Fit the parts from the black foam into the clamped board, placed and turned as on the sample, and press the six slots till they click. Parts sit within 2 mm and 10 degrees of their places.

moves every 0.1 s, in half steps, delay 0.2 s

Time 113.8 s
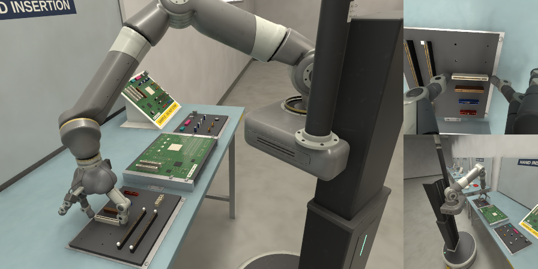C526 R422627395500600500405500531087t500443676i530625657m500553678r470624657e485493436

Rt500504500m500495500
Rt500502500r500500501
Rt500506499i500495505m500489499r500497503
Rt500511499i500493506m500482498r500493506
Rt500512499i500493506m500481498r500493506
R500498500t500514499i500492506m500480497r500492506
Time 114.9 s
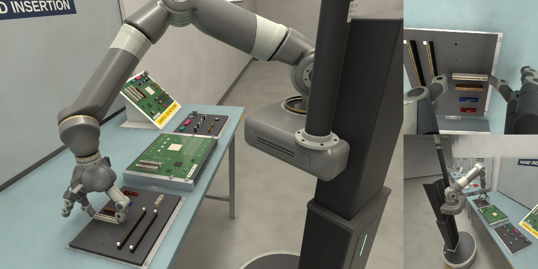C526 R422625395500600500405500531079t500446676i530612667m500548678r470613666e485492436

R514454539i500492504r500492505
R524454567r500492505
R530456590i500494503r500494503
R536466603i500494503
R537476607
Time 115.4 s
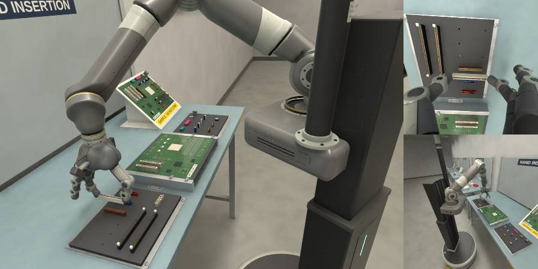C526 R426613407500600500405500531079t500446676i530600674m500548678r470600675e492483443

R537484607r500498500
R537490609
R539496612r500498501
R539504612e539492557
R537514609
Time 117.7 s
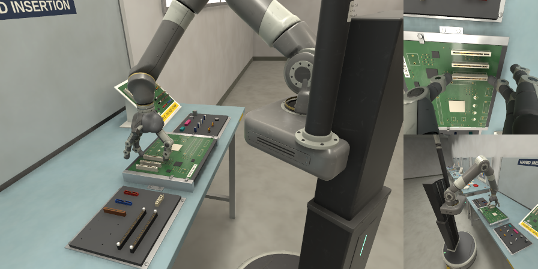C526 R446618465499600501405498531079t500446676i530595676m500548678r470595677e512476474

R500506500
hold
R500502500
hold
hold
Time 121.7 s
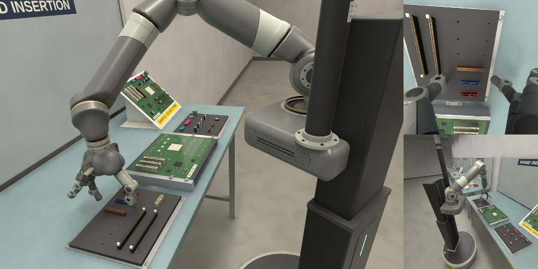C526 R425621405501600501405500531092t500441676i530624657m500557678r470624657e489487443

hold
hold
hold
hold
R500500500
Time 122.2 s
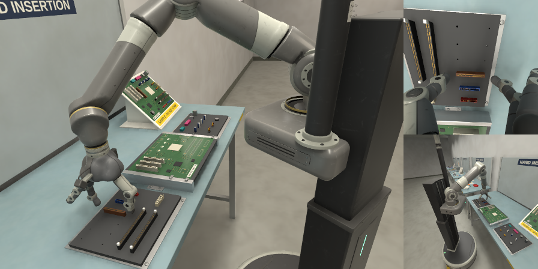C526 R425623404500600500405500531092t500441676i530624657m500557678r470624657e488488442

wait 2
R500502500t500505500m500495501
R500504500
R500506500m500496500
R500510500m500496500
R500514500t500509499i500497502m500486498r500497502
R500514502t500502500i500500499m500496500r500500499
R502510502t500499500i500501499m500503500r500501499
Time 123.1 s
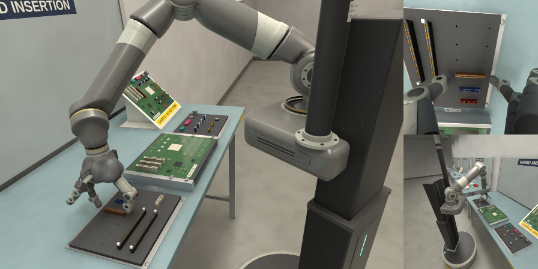C526 R425625404500600500405500531083t500445676i530624657m500552678r470624657e488489442

R502506500
hold
Rt500499500
R500500500
R500500500
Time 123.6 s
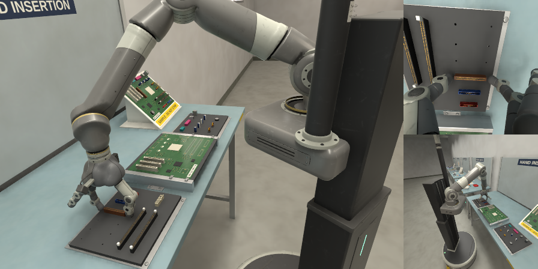C526 R425627404500600500405500531081t500447676i530625657m500551678r470625657e487491442

Rt500504500m500496500
Rt500505500m500495500
Rt500505499m500495499
Rt500505497m500495496
Rt500505495m500494493
Rt500502500m500497500
Rt500507501i500496503m500491502r500496503
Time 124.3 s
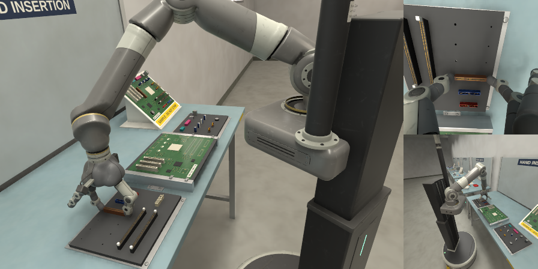C526 R425627404500600500405500531071t500451675i530625657m500546676r470625657e487491442

Rt500511501i500493506m500484501r500493506
R500498500t500513499i500493506m500481498r500493506
R500494500i500492506r500492506
R500488500i500492506r500492506
R500480500i500492506r500492506
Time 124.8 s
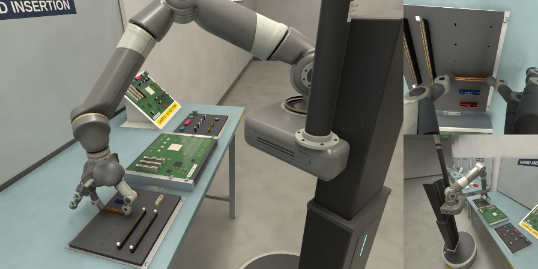C526 R425627404500600500405500531069t500453675i530618662m500544677r470618662e487491442

R502474502i500492505r500492505
R508464513i500492505r500492505
R513452532i500492505r500492505
R526448565i500492505r500492505
R540450594e555452562
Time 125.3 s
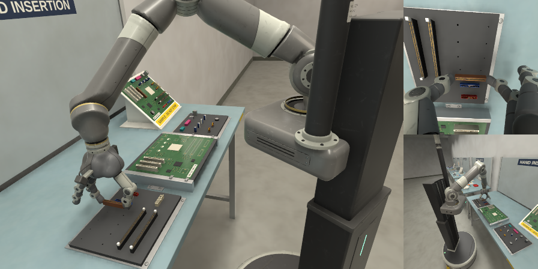C526 R426619406500600500405500531068t500453675i530606671m500544677r470606671e490486443

R549460611
R552474618
R552486618
R552494620
R551502622
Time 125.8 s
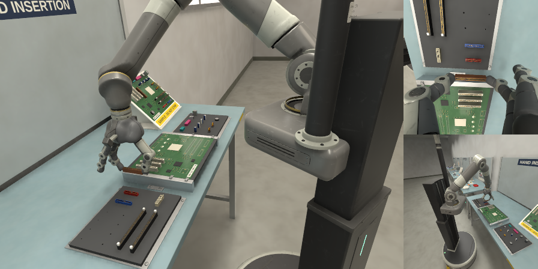C526 R438609434499600500405499531068t500453675i530599675m500544677r470599675e505473457

R550512619
R546524607
R537534587e519516546
R524536552e503520533
R510532524
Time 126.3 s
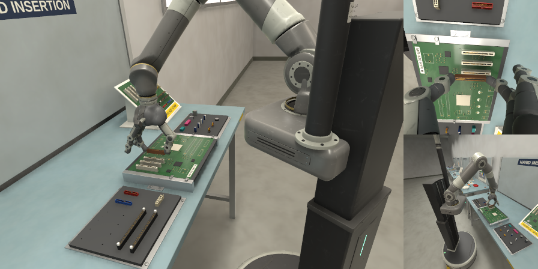C526 R450611463500600500405500531068t500453675i530599675m500544677r470599675e517470472

R501518504
hold
R500498500
hold
hold
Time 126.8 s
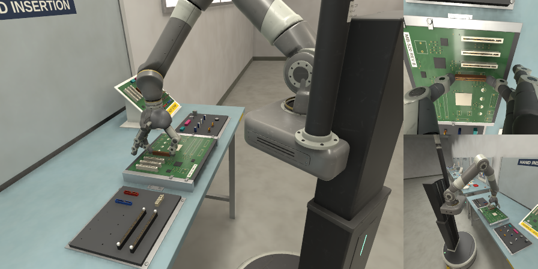C526 R453618470500600500405500531068t500453675i530599675m500544677r470599675e517474477

hold
hold
R500504498
R500510498
R500510498
R502508500
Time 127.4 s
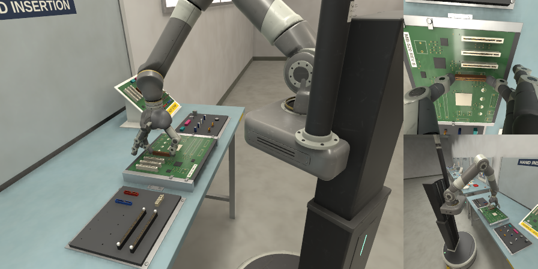C526 R453618470500600500405500531068t500453675i530599675m500544677r470599675e517474476

R502508500
R500506500
R500504500
R500504500
hold
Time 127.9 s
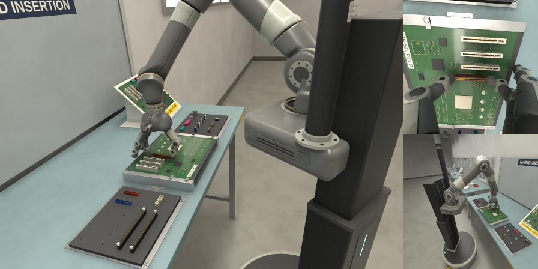C526 R453620470500600500405500531068t500453675i530599675m500544677r470599675e516475477

hold
hold
R500504500t500519496i500501499m500472493r500501499
R500508500t500526494m500463489
R500512500i500500499m500462488r500500499
R500516500i500498501r500498501
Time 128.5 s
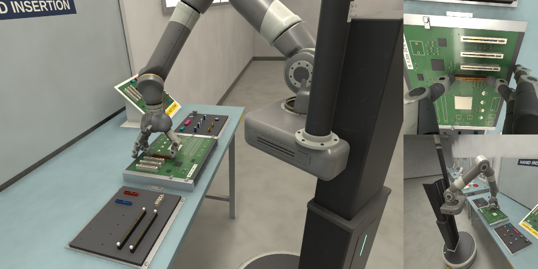C526 R453621470500600500405500531068t500453675i530599675m500544677r470599675e515475477

R500514500i500496502r500496502
R500516500i500496502r500496502
R500512500
R500508500
R500504500502500502500
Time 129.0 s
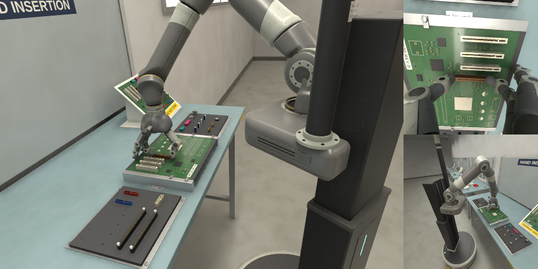C526 R453622470500600500405500531067t500453674i530597676m500543676r470597676e515476477

R500500500
R500500500
hold
hold
Rt500513498m500481496
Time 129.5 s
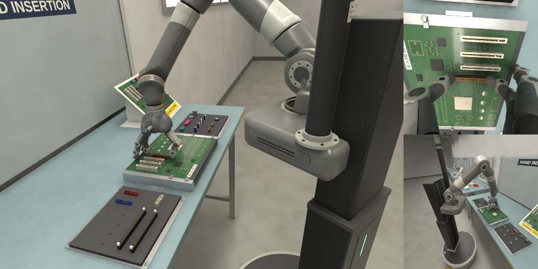C526 R453621470499600501405499531068t500453674i530595676m500544676r470595676e515475476

Rt500499500m500499500
Rt500498501m500501502
Rt500497501m500502502
Rt500497502m500503502
Rt500496501i500508496m500505501r500508496
Rt500496501i500517491m500506501r500517491
Rt500489501i500528481m500502500r500528481
Rt500499500i500518488m500486498r500518487
Rt500511499i500504497m500471494r500504497
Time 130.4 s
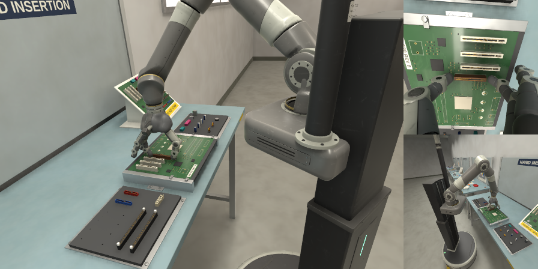C526 R453621470500600501405499531079t500448676i530607671m500550678r470607671e515475476

Rt500522497i500492506m500462490r500492506
Rt500501500i500505496m500509501r500505496
Rt500497500m500513501r500508493
Rt500496500m500514501
Rt500496500m500512500
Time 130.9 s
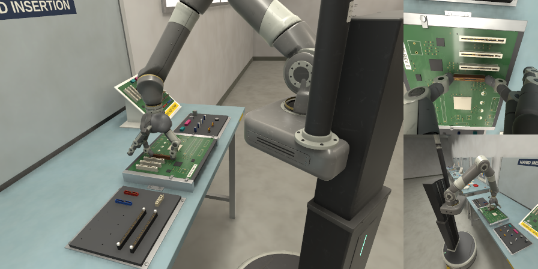C526 R453621470500600501405500531071t500449676i530619662m500544678r470618663e515475476

Ri500503497m500508500
R502498500t500497500
R502490500m500499500
R500480500t500499500i500503497m500495500
R500472500t500501500m500494500
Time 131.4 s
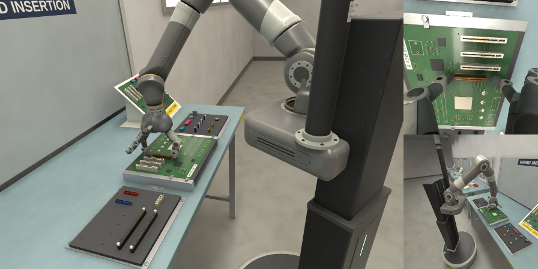C526 R453621470499600501405499531088t500446676i530623659m500557678r470624657e515475476

R500476500
R500488500
hold
hold
R497494493500494500500t500508496i500502498m500492496
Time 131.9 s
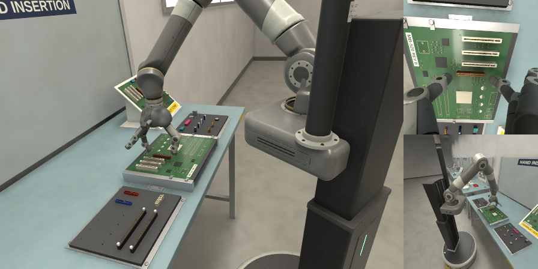C526 R453616470499600501405499531083t500446676i530622659m500552678r470624657e518472475

R494488485500488500500t500512491m500488490
R487486468500474500500t500512489m500488488
R478486450498460500500t500514485i500503497m500487486
R468490432500444498500t500511489m500489491
R463496417500432500500m500489495e467520489
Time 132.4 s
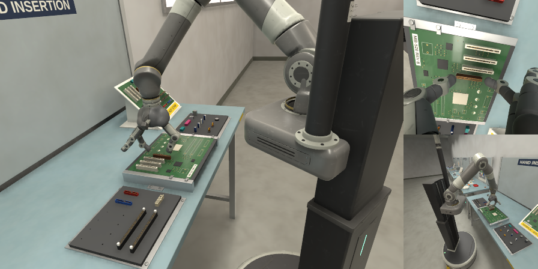C526 R451613465499600500401499516058t500458667i530621660m500539668r470624657e518471474

R459504404500424500500t500504497m500491498e461528490
R457508404500422500500t500502499m500487499
R455512402500422500500t500503501m500494500
R455518402500420500500t500505502m500495500
R459526404500424500500t500509501m500497500
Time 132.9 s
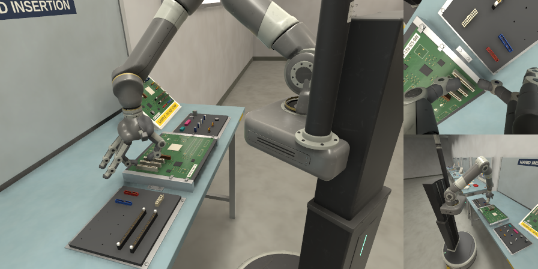C526 R440614440500600500414500449030t500468656i530621661m500522660r470624657e508477470

R463534413500430500500t500502500m500497499
R471540430500444500500t500505497i500501499m500489495r500497503
R478542450498460502500t500504500i500504496m500499500r500501500
R488536474498478502500
R495528491500492502500t500504501r500501499
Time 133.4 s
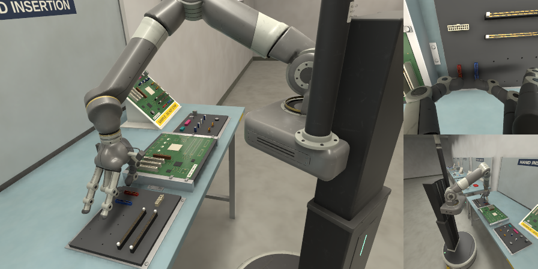C526 R430623417501600500462501407016t500475657i530620661m500514658r470623658e493490461

R501514496t500502499i500504496m500497499r500499501
R500504500t500506496i500501499m500489494r500495505
Rt500502500i500503497m500501500r500501500
R502500502500500500500i500503497
Rt500499502i500503497
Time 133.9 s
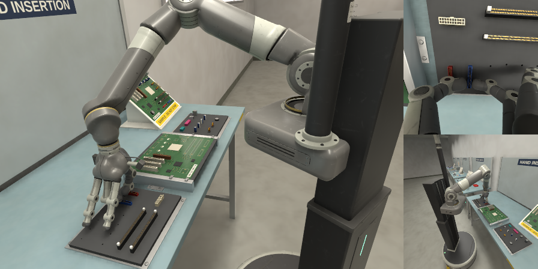C526 R429628414500600500468500405007t500481656i530618662m500511657r470623659e489495459

Ri500503497
hold
hold
R500504500
R500510500i500506495
R500514500
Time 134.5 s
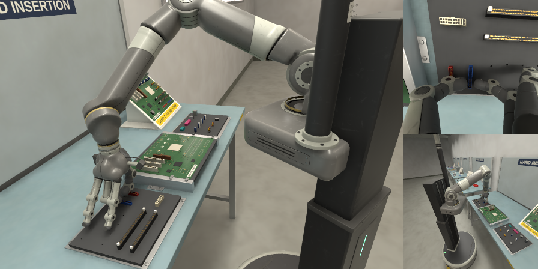C526 R429628415500600500469500405013t500481658i530616665m500517660r470625657e490495459

R500512500
R500508500i500505496
R500506498i500505496
Ri500505496
R500500500i500504496
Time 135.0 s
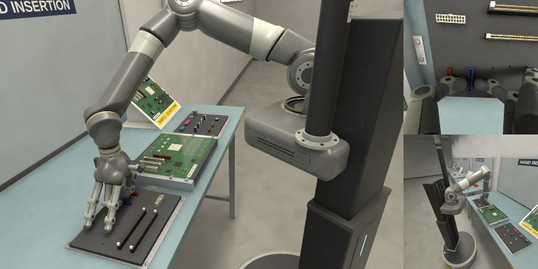C526 R429631415500600500468500405013t500480658i530619662m500517660r470625657e488497459

Ri500503497
hold
Rt500504500m500497500
Rt500505500m500496500
Rm500496500
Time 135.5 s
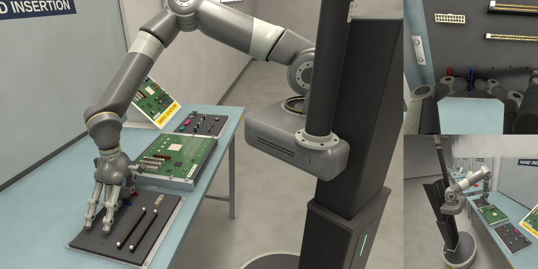C526 R429631415500600500469500405013t500480658i530624657m500517660r470625657e488497459

Rt500504500m500496500
Rt500504500m500496500
Rm500496500
Rt500499500m500496500
Rt500500499m500499499r500499501
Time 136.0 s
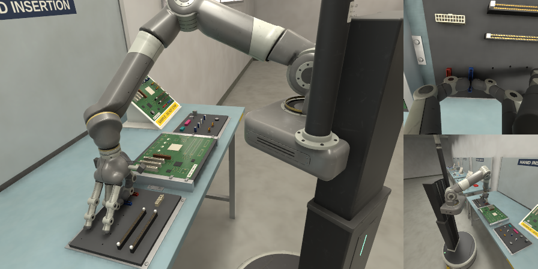C526 R429631415500600500469500405003t500486658i530625657m500512660r470625657e488497459

Rt500502498i500496504m500496498r500496504
Rt500503498i500493506r500493506
Rt500504498i500493506m500496498r500493506
Ri500493506m500495497r500493506
Rt500505498i500492506m500494497r500492506
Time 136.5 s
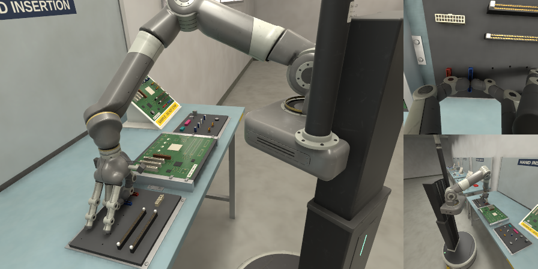C526 R429631414500600500469500405002t500485658i530620661m500511660r470620661e488497459

Ri500492506m500493496r500492506
Rt500505497
Ri500505496r500505496
Ri500505496r500505496
Ri500505496r500505496
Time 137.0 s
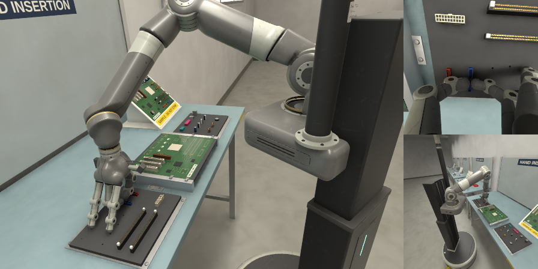C526 R429631414500600500469500405002t500486658i530612667m500511660r470612667e488497459

Ri500505496r500505496
hold
Rr500503497
Ri500502498r500502498
hold
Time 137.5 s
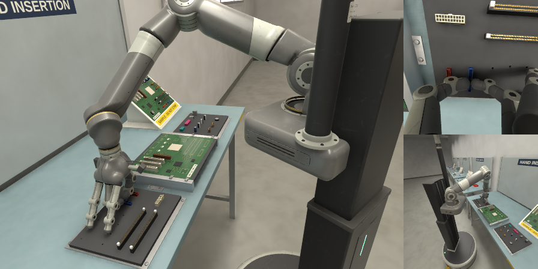C526 R429631414500600500469500405002t500486658i530619661m500511660r470619661e488497459

hold
hold
R500494500
R500488500
R500482500
R504476503e509490509
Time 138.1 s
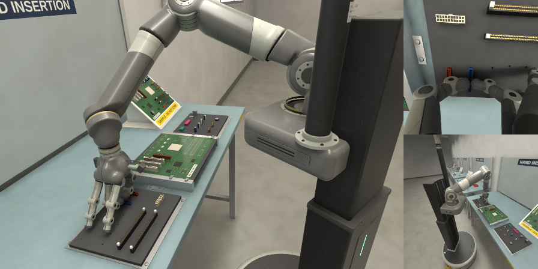C526 R428630414500600500469500405002t500486658i530621660m500511660r470621660e488497459

R510468512500506500500
R522464528500514500500
R541464547500526500500
R556466568500538500500
R568472582500546498500
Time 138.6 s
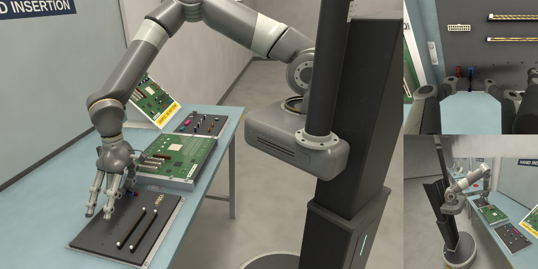C526 R432622419500600500461500408002t500486658i530621660m500511660r470621660e493491462

R577478589498550498500
R578482592498550500500
R578486594500552498500e570458534
R578490594500552498500e568464529
R578494594500552498500e567466523
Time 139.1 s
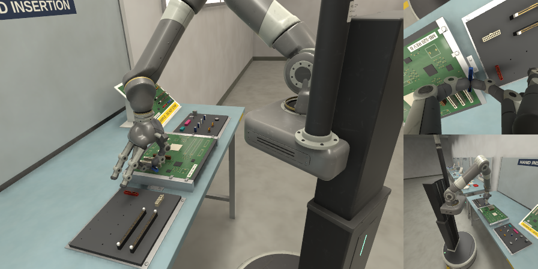C526 R452616442499600500424499435002t500486658i530621660m500511660r470621660e511475471

R578496592500552498500e564470518
R578498592500552498500e562474518
R578500594500552498500
R578504594500550498500
R578508592500550498500
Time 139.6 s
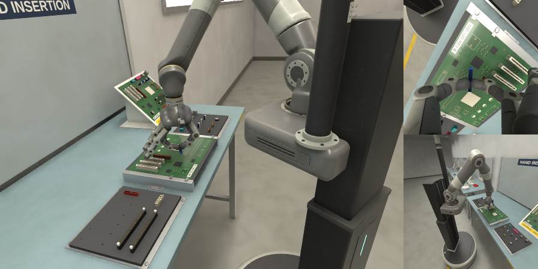C526 R474614468500600500402500480002t500486658i530621660m500511660r470621660e530466478

R573512587500548500500
R563516575500542500500
R551520561500534498500
R530522537502520498500
R514522516502508498500
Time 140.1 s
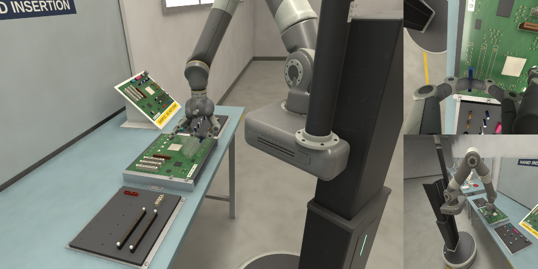C526 R493617492500600499403500525002t500486658i530621660m500511660r470621660e543463483

R504512503500502500500
R500504500
hold
hold
hold
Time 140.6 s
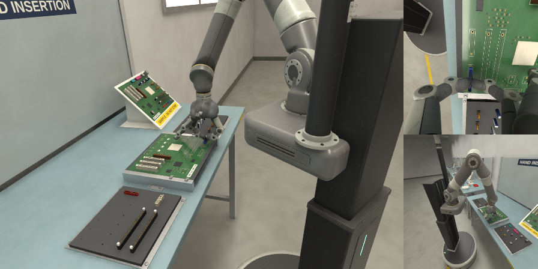C526 R496621495500600499405500532002t500486658i530621660m500511660r470621660e543466486

hold
hold
R500502500500500498500
R500506500499500496500
R500508500
R500508500
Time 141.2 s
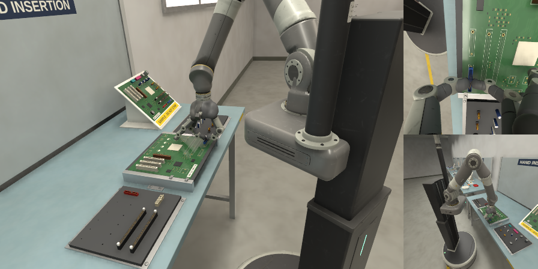C526 R496622495501600499405501531002t500486658i530621660m500511660r470621660e543466486

R500506500
R498506500
R500506500
R500506500
hold
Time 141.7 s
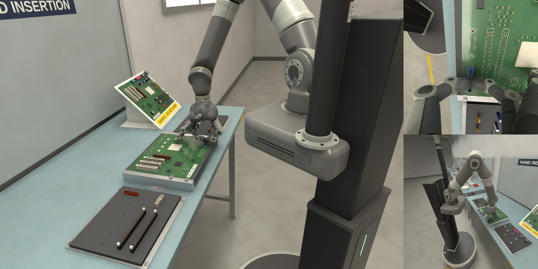C526 R496624495502600498405502531002t500486658i530621660m500511660r470621660e541468487

hold
R500500500
hold
Rt500504498i500499501m500495497r500499501
Rt500501499m500498499
Rt500499500i500500499m500501500r500499500
Rt500497500i500500499m500502500r500500499
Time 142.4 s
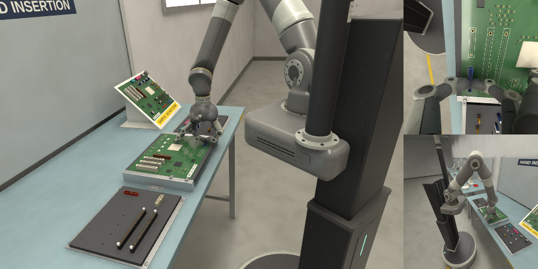C526 R496624495502600499405502531002t500486658i530621660m500511660r470621660e541468487

Rt500496500i500501499m500504500r500501499
Rt500491500i500502499m500510500r500503498
Rt500491500i500502499m500510500
Ri500503498m500508500r500503498
hold
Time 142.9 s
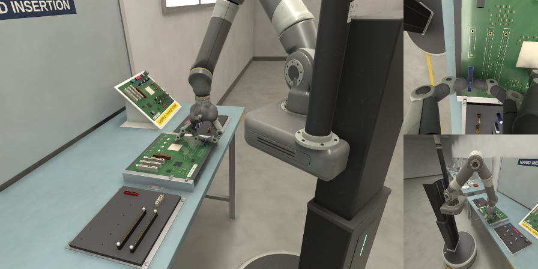C526 R496624495502600499405502531013t500480658i530622659m500517660r470622659e541468487

hold
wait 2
R500498500
R500492500
R500486502
R495482519
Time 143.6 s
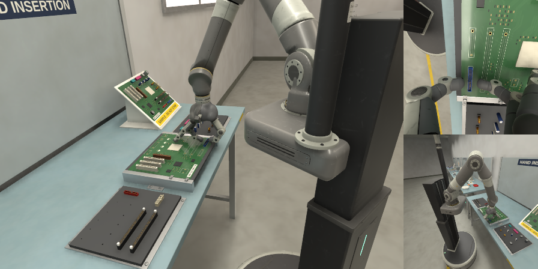C526 R496624495502600498405502531024t500475658i530625657m500523660r470624657e541468487

R485482542
R474484571e520518529
R466488596e518530541
R464496612502500502500e511540544
R461500617e503546545
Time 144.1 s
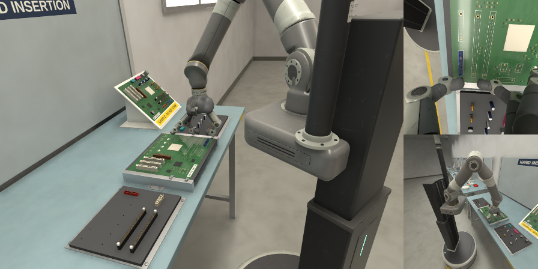C526 R493620504502600499405502531024t500475658i530625657m500523660r470624657e545469490

R459502617502500502500e495554546
R458506619
R461514617504500503500
R461518613
R463522601504500503500
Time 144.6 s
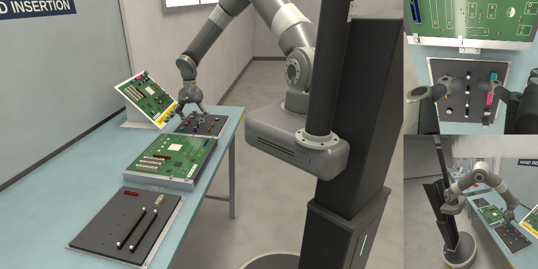C526 R481620540500600499405501531024t500475658i530625657m500523660r470624657e545483503

R468528584
R481530554
R492526525
R497514506504500503500
hold
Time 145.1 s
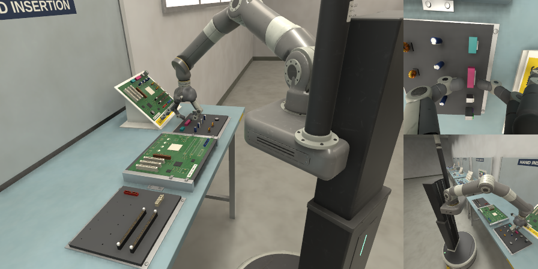C526 R473627562500600499405500531024t500475658i530625657m500523660r470624657e538502511

hold
hold
hold
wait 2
R498508500
R498514500
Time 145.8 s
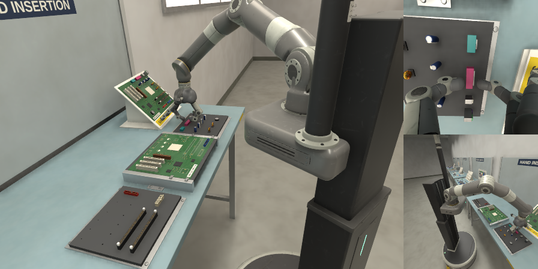C526 R473628562498600501405498531024t500475658i530625657m500523660r470624657e538503512

R500516500
R500514500
R500510500
R500506500
hold
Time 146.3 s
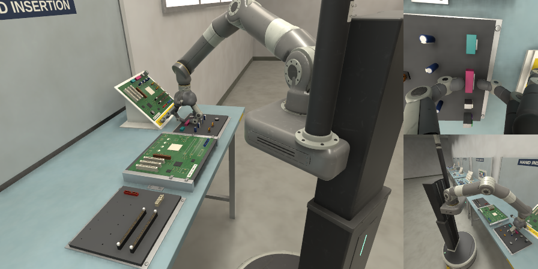C526 R473632562498600501405498531024t500475658i530625657m500523660r470624657e537505512

hold
hold
Rt500507500m500495500
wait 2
Rt500499500m500495500
Rt500499499m500498499
